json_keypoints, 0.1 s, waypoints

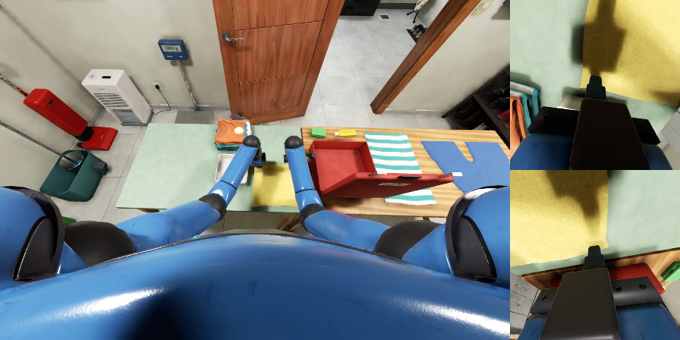R 533 -207 870, 5 -19 -98, 100 0 6, 0. L 535 -25 870, 5 -17 -98, -100 0 -5, 0. Base. Head 0 63. Camera 92 0 1692, 45 0 -89, 0 -100 0
{"right": {"points": [526.9, -184.3, 987.8, 523.4, -207.3, 869.6, 543.4, -207.3, 870.7]}, "left": {"points": [529.1, -3.9, 988.0, 525.2, -24.6, 869.4, 545.1, -24.7, 870.4]}, "base": [0.0, 0.0, 0.000], "head": [-0.001, 1.101]}

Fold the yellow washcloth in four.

{"right": {"points": [528.6, -184.3, 986.3, 523.2, -207.6, 868.2, 544.7, -207.6, 869.2]}, "left": {"points": [531.6, -4.2, 987.1, 526.1, -25.0, 868.6, 546.8, -25.0, 869.5]}, "base": [0.4, 0.3, 0.000], "head": [0.000, 1.101]}
